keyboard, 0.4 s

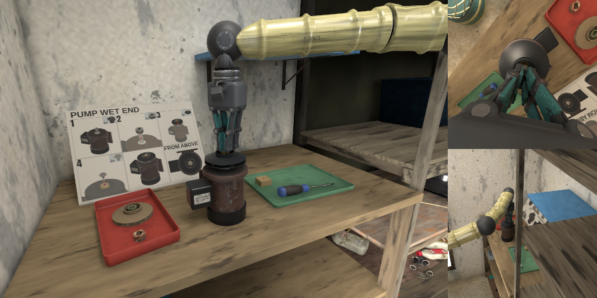R 6 165 581, -1 100 0, -82 -1 57, 9. Camera 365, -1 30 95, 100 3 0

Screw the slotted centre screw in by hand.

> d5 s10 e45 x9
